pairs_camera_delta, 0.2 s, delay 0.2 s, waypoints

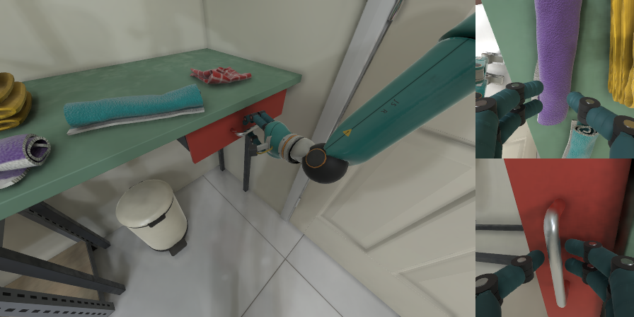R 38 -87 466, -49 -41 77, -13 -84 -53, 21, tips 0 -20 145, 12 19 147, -12 18 147. L -398 -53 112, -5 64 77, -47 -69 55, 25, tips 0 22 145, 12 -20 146, -12 -20 147. Base. Head -18 45. Camera 1039, 0 -71 -71

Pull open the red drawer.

R: position x=+1 y=+0 z=+0 rotation rx=+0.0 ry=+0.1 rz=+0.1 grip=-15 thumb thumb_x=+0 thumb_y=+8 thumb_z=+0 index index_x=+0 index_y=-8 index_z=+0 middle middle_x=+0 middle_y=-8 middle_z=+0 | L: position x=+0 y=+0 z=+1 rotation rx=-0.4 ry=+0.6 rz=+0.0 grip=-1 thumb thumb_x=+0 thumb_y=-1 thumb_z=+0 index index_x=+0 index_y=+0 index_z=+0 middle middle_x=+0 middle_y=-1 middle_z=+0 | base forward=-1 left=+0 turn_left=+0.0
